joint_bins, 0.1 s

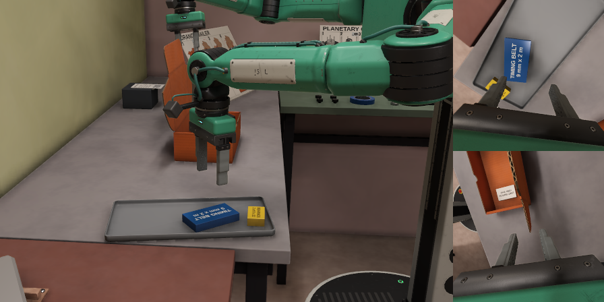R joints 85 41 -74 84 97 -98 -37, 653 -231 242, -8 20 -98, 98 -15 -12, 39. L joints 77 63 -85 101 83 -84 66, 572 389 96, 0 -1 -100, 48 -88 1, 76. Torso joints 648. Base. Camera 556 1344 465, -1 -95 -32, -100 1 1

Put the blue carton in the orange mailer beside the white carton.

128 128 128 128 128 128 128 90 128 131 128 126 129 129 126 176 128 128 128 128
